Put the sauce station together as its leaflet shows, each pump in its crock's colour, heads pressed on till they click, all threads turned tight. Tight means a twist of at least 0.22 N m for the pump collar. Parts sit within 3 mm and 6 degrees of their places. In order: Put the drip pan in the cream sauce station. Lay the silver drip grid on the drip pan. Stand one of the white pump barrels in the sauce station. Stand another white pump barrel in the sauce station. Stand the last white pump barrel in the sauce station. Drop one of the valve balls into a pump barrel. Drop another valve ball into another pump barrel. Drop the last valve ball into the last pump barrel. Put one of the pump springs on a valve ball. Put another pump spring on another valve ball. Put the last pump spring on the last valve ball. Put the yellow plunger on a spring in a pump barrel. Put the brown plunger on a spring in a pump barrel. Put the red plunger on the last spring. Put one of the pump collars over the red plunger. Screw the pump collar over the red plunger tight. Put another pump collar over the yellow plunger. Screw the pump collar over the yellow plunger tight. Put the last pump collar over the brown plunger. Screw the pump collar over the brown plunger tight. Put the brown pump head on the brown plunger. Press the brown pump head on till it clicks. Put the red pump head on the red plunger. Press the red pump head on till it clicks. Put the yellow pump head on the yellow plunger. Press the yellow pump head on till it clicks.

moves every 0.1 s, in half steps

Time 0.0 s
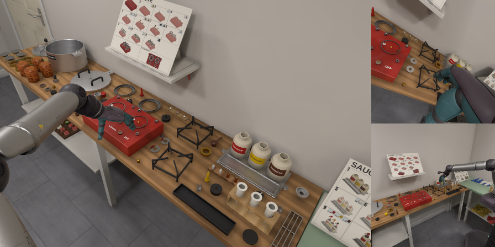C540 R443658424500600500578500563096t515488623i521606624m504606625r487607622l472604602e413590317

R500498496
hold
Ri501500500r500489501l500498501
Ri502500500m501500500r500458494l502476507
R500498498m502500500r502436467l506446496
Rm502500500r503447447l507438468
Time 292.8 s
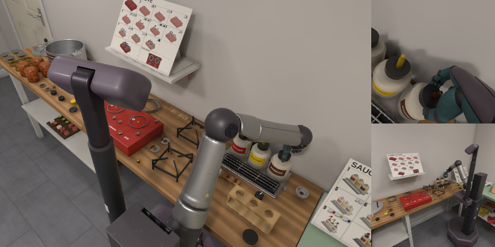C540 R619697437498600499558502582046t514516624i524577625m506576625r490540560l479540555e532612384

R498498498500634498500t503510499r500501497l500500498
R498498500500632498500t502509499e375580634
R498496500498632496500r500501498l500501498
R498494502498632496500m500494499r499501498l500501498
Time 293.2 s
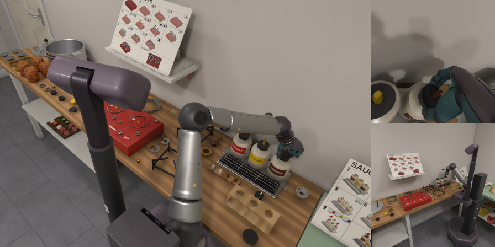C540 R619697437498600501597502524046t516516624i524577625m506576625r490542558l478541552e513621401

R496494502496622496500
R496494502498602496500t500506499i500496499m500497499r500500499
R498496502498566498500t501502500i500499500m500499500r501500501l500500501
R498498502498522498500t501499500i500502500m500501500e498536524
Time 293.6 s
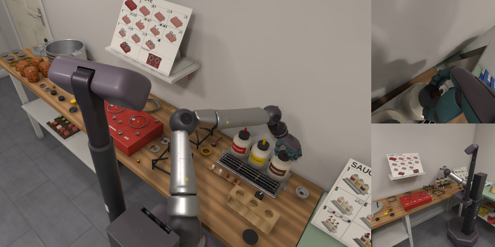C540 R619697437500600501596500473048t514515624i524577625m506577626r491542557l478541552e506640417

R500498500498458500500t502497500i500504500m500503500r500500501
R500500500498406500500t501494500i500506500m500506500r500499501l500499501
R500500496500376502500i500505500m500507499r500499504l500500502e550354377
R498500496500366500500t500497500m500505499r500499504l501498505
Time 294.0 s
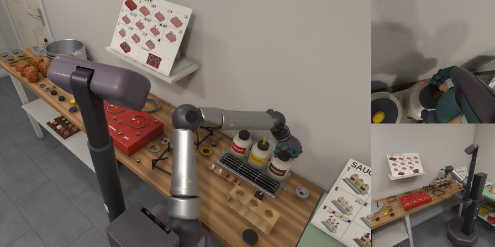C540 R619697437498600500598502517059t515510624i524583625m506583625r491541560l478541554e508629409

R498498498502366498500m500501500l500500503
R498494500502366496500t500501500r499500502l500500503e618414357
R498490500504362496500r499500502l500500502
R500488502504354496500
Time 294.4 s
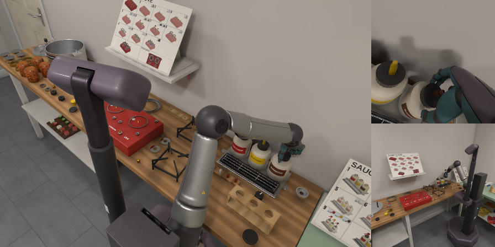C540 R618698437498600498562502578059t515510624i524583625m506583625r490541563l478540558e525613387

R500490502504348498500r500500502e627518456
R502492500506346498500r500500502l501500501e629544482
R500494498504344500500r500500502e630566503
R500496496504344502500r500500502
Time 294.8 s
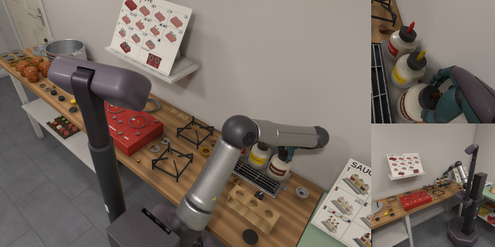C540 R618696438501600499484501599059t515510624i524583625m506583626r490540565l479540559e545617382

R500498494502356502500l500499501
R501500492502374504500t500502500i500499500m500499500
R501500492502408504500t500505500i500495500m500495500
Rt500505500
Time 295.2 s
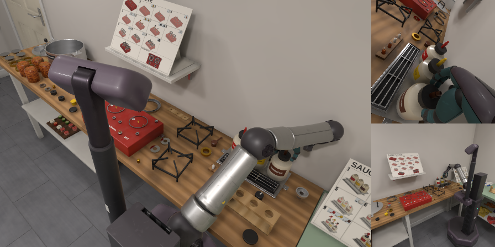C540 R619696437500600500428500569053t515513624i524581625m506581626r490540566l479539560e561630385

R498500496500476502500t500505500i500495500m500495500
Rt500502500i500499500m500499500
Rt500506500i500497500m500497499r500500499l500500499
Rt500510499i499496500m500495499r500500497l501500497
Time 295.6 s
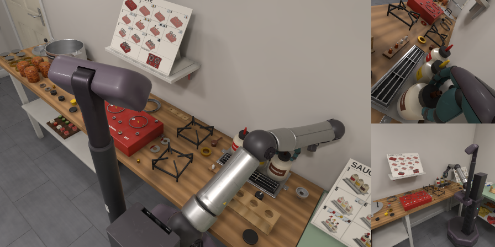C540 R619697437500600500424500564048t515515624i524578625m506578625r490540566l478539559e564633385

Rt500512499i499495500
Rt500512498i499494499m500494499r500500497l501501497
Rt501512498m500494499r500500497l501501497
Ri500494499
Rr500500497l500500498
Rr500500497l500500498
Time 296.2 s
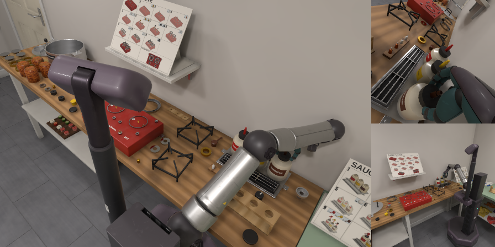C540 R619697437500600500424500565046t515516624i524577625m506577625r490540561l479540555e564633385

hold
Rr500501497l500501498
hold
hold
R498500500500546500500e466464494
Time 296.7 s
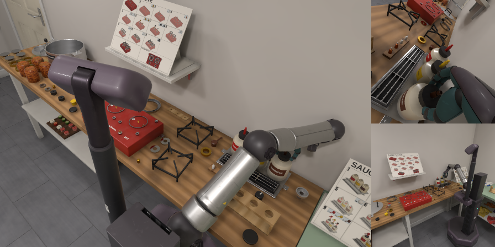C540 R619697437500600500424500565046t515516624i524577625m506577625r490541557l478541552e564633385

R498500500500592500500r500501499l500501499
R498498500500632500500
R498500498500646500500e383406482
R498500498500652498500t500513499i499496500r499502499
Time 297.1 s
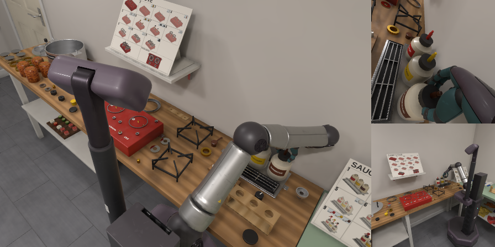C540 R619697437500600499460500592046t515515624i524576625m506576625r490542556l478542551e552621382

R498500498500654498500
R498498498500652498500
R498500496500646498500e374476534
R498500498500640498500t503511499i500497500m500497500
